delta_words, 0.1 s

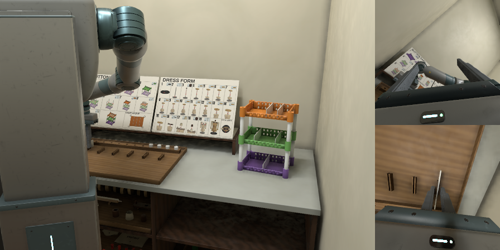R -511 591 1642, 0 100 0, -96 0 28, 20. L -587 277 1451, 37 -37 85, 38 -78 -50, 128. Base. Camera 624, 0 28 96, 100 0 0

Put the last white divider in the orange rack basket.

R right 0 tipaway 0 close 20 L right 0 tipaway 0 B500500500
